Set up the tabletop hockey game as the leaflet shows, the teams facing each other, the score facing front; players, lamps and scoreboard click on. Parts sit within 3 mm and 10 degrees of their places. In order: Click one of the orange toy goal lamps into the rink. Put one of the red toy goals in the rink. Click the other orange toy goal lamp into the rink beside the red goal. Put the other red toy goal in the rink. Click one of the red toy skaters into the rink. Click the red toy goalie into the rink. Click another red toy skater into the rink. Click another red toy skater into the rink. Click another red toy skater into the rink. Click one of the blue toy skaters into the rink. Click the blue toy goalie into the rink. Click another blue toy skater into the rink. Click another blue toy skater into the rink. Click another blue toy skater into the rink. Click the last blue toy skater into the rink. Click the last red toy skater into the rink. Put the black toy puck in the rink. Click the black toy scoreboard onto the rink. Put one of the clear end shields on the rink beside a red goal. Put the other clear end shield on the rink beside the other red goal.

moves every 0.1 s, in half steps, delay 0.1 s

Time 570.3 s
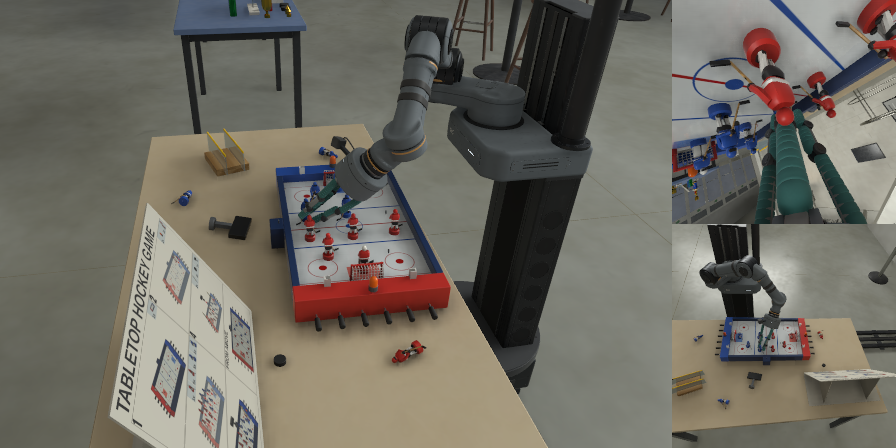C533 R488671515436574521488518402028e550580543

hold
hold
hold
R500500500
R508494497
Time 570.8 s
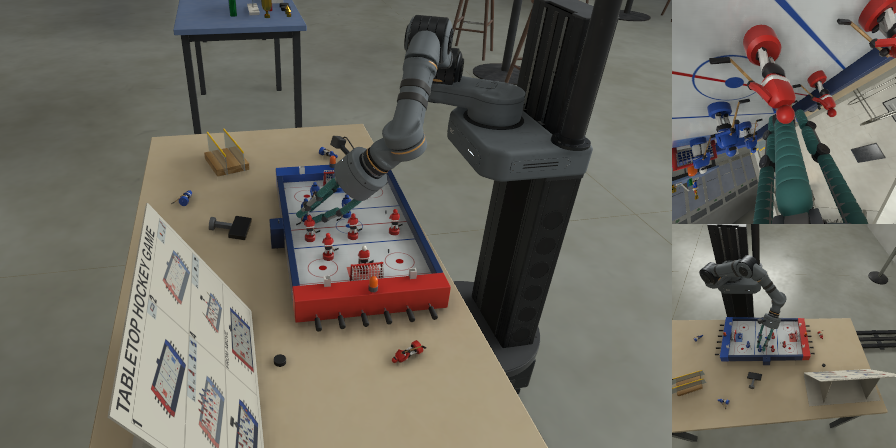C533 R488671516437574522488518402039e550580543

R518482494
R524466492
R522452493
R515440496
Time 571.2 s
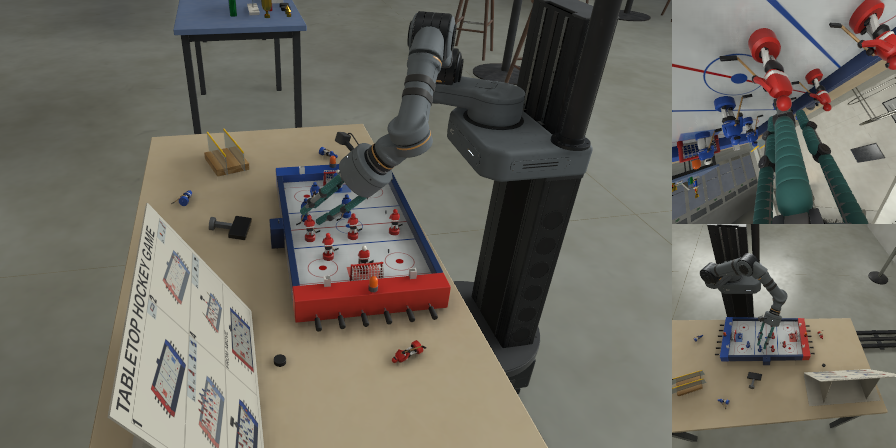C533 R491667514436574522488519402040e552577544

R509430498
R503426500
R500424500
R498436501
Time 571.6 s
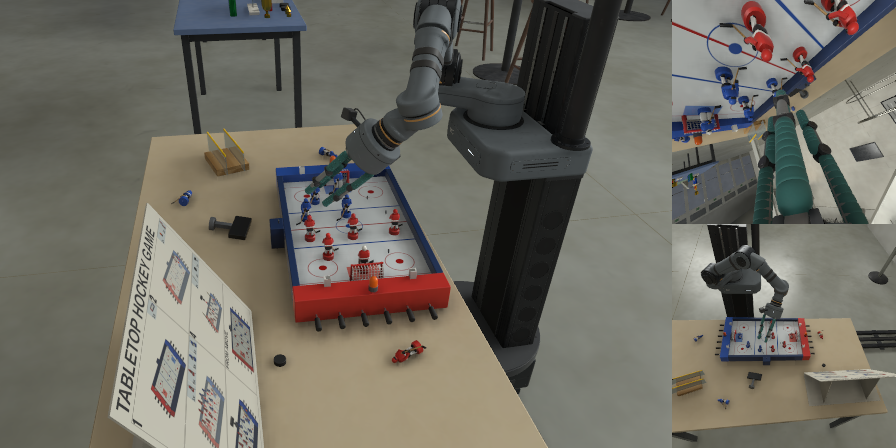C533 R494652514437574521489518402041e554568547

R499456498
R499474498
hold
hold
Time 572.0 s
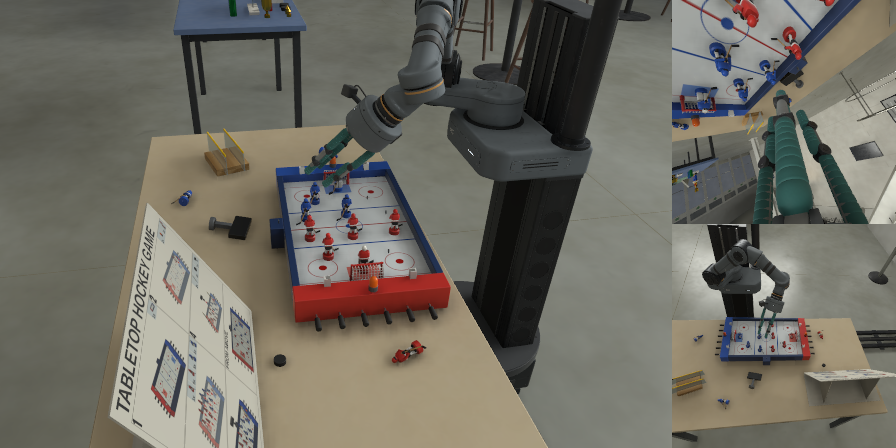C533 R494642514437574522488519402041e555563550

hold
hold
hold
B500506500
B500517500
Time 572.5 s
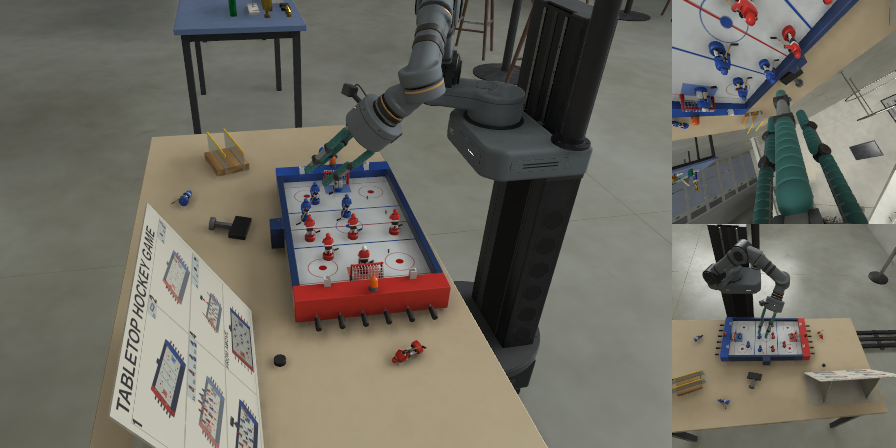C533 R494642514437574522488519403041e555563549

B500529501
B500540501
B500550501
B500557501
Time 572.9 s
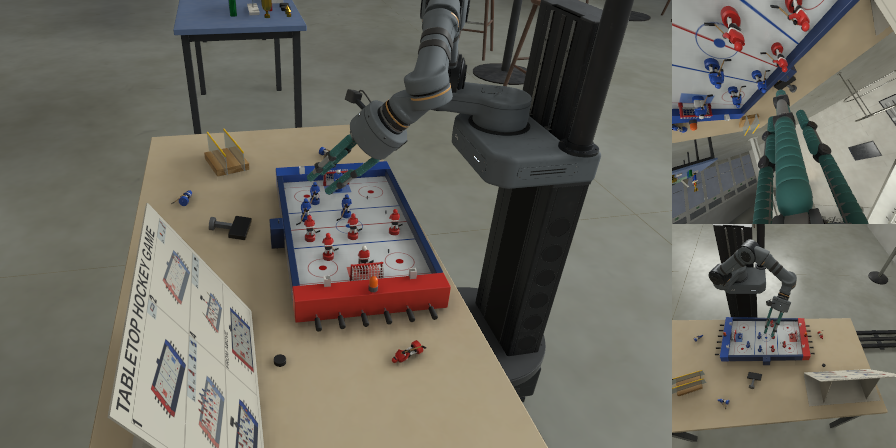C533 R496642502436574522488519402041e557563538

B500561501
B501564501
B501565501
B500563502
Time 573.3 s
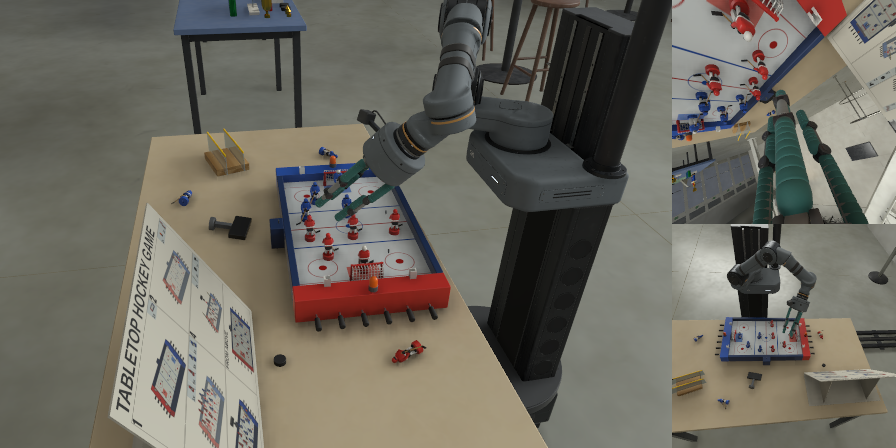C533 R501641476436574522489519402041e562563512

B500558502
B500551501
B500543500
B501534501
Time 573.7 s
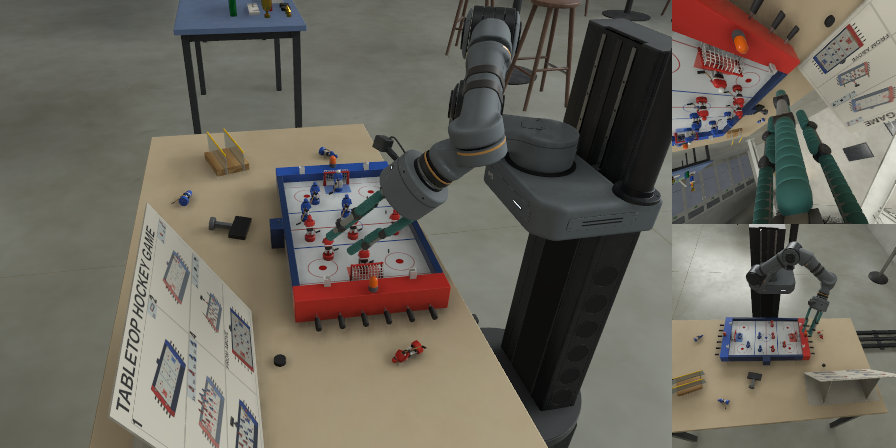C533 R506642450436574522489519402041e567563486

B501523501
B500511500
hold
hold
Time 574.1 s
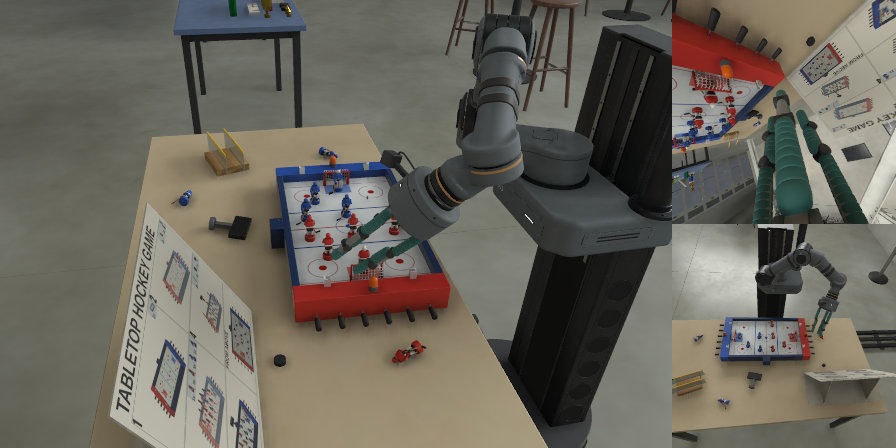C533 R508642438436574522489519402041e569563475

hold
hold
hold
hold
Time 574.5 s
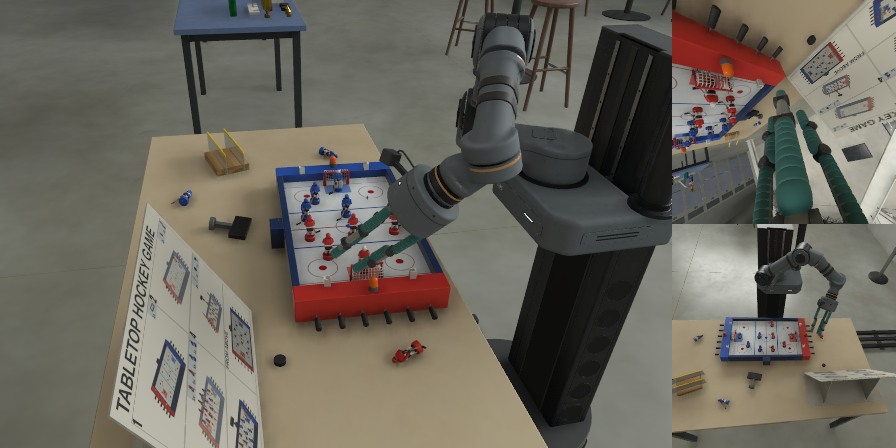C533 R508642439436574521489519402041e569563476

R501494514498510494503
R501488532493520488500
R501488542491526484500
R502492546491530482500
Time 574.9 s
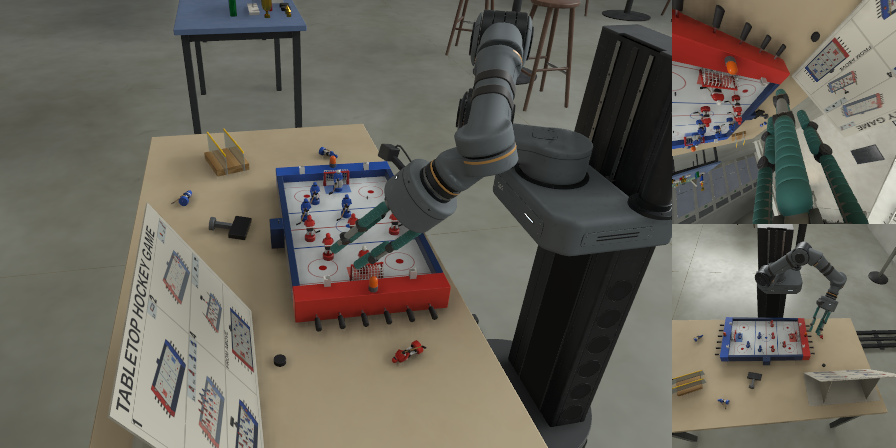C533 R508640442441577524483517403044e567562477

R501492542491530482500
R503494540491530482500
R503494543491530482500
R504494545491530482500
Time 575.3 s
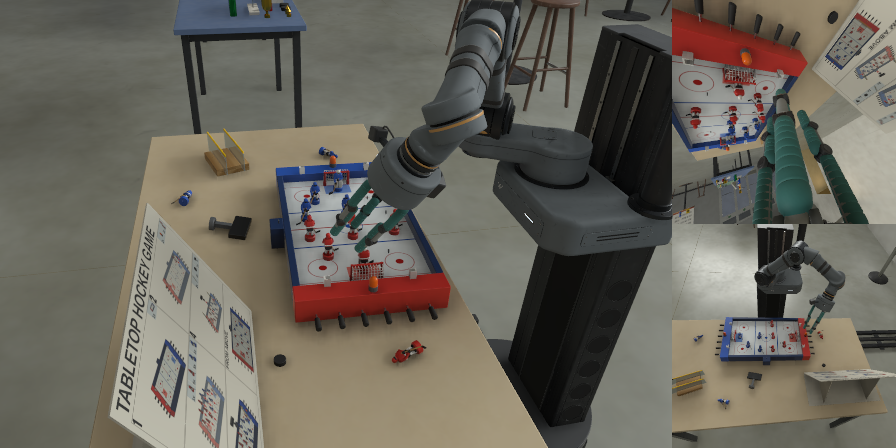C533 R509638452458586529463513408044e563559482

R503498543491532482500
R503500543493532480500
R503500543493530480500
R503500543491530482500
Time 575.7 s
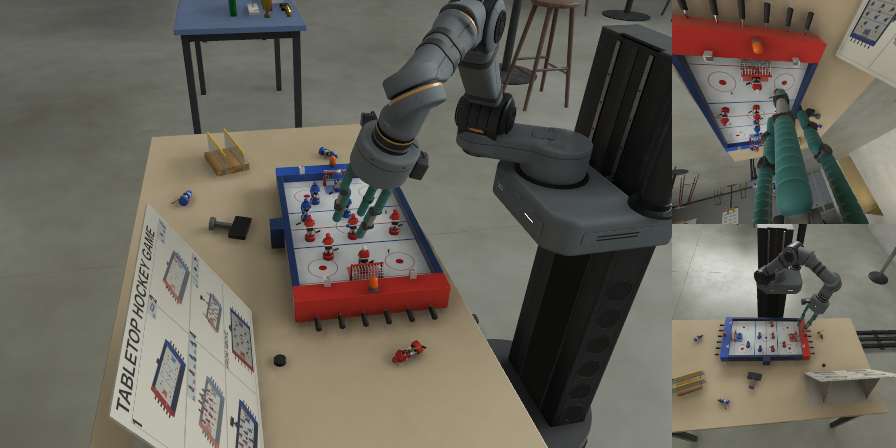C533 R510638462478593530444513418044e557558488

R503500543491530482500
R503502543491530482500
R501502542491530482500
R503502543491530482500
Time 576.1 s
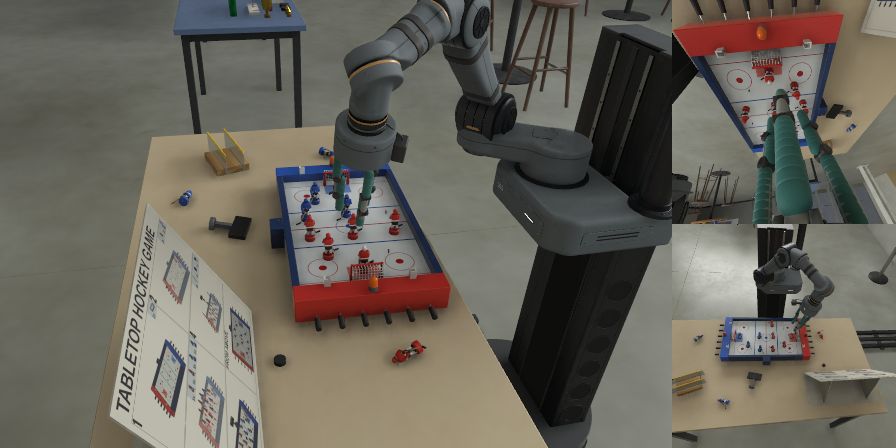C533 R511638471497597526429517431044e552557494

R503502543491530482500
R503502543491530482500
R500502543491530482500
R501502542491530482500
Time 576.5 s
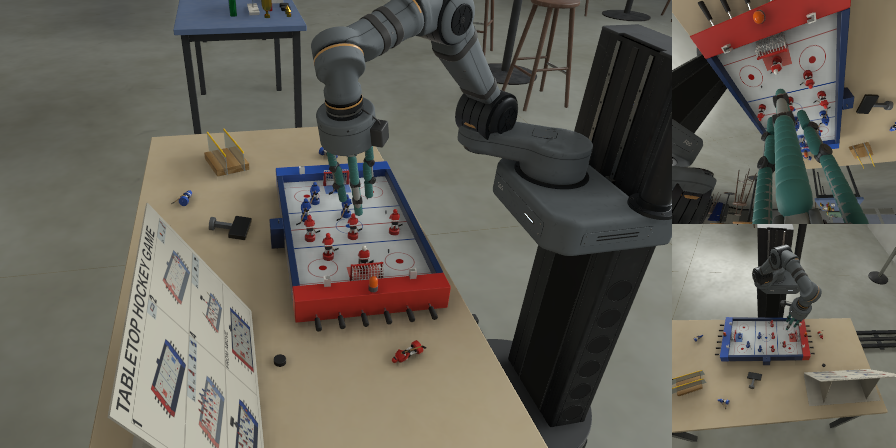C533 R512638480516597517418523448044e547558502

R501502542491530482500e475514544
R501502542491530482500
R501502542491530482500
R500504540491532482500
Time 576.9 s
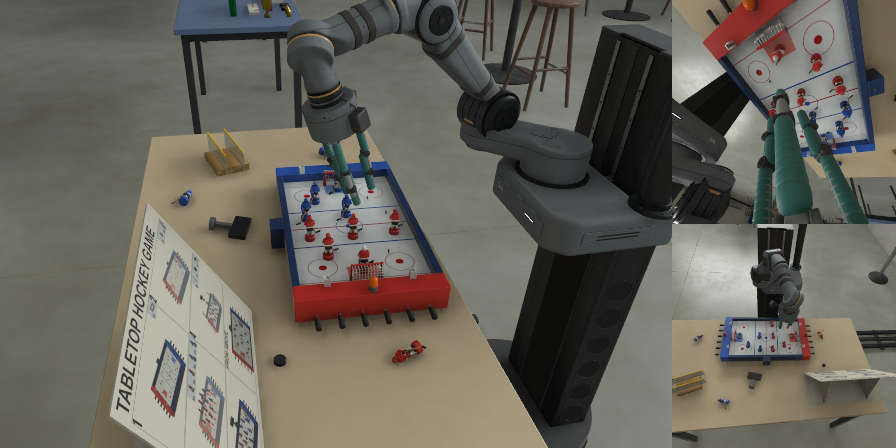C533 R512639490531595505411531465044e541560512

R500504540491530482500
R501502542491530482500
R501502542491530482500
R500502540491530482500
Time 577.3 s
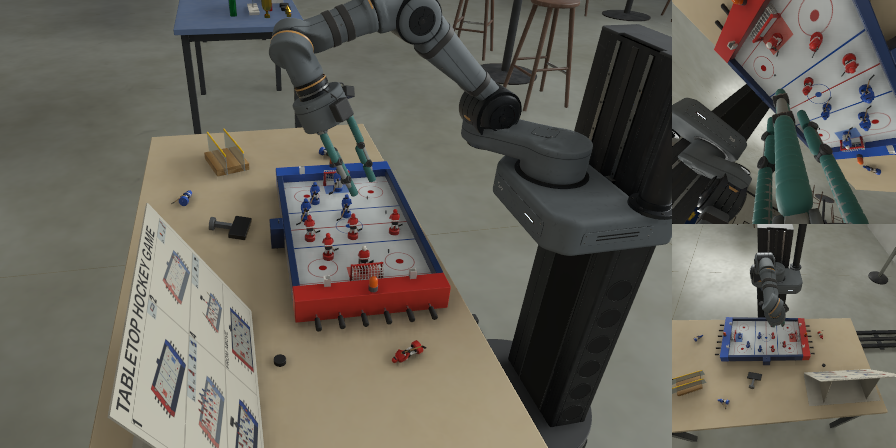C533 R513639498544589489410542484044e537563521

R499504541491530482500
R499504541492530483500
R499504541492530483500
R500502540490530483500
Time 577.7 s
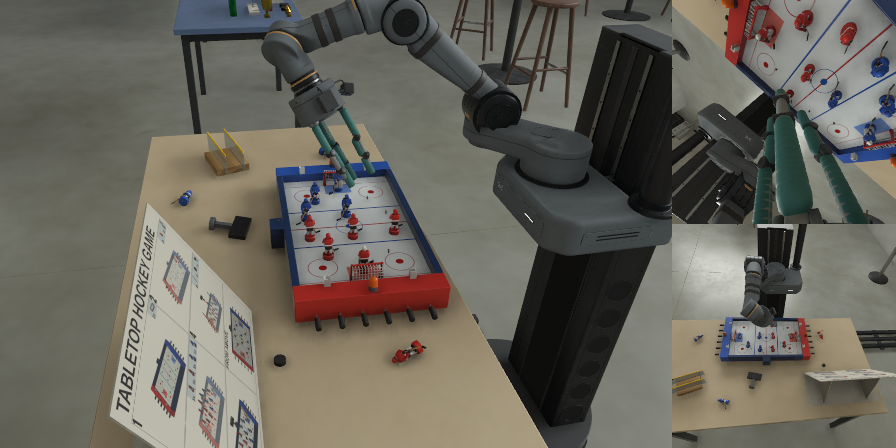C533 R513640508550582472415553501044e533566532

R499504541490530483500
R499504541491530482500
R497504540491532484500
R499504541492532486500
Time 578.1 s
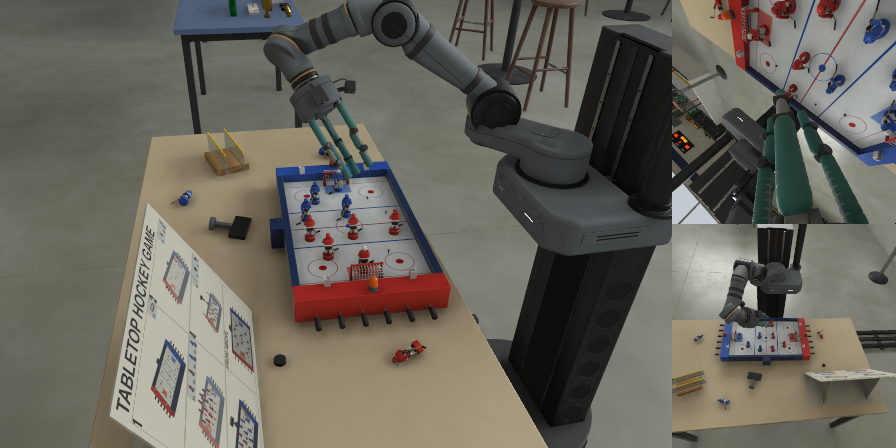C533 R513641516552572454425564515044e531571544

R498504544492534489500
R496506541492534493500
R494506542492534493500
R496504538492532493500
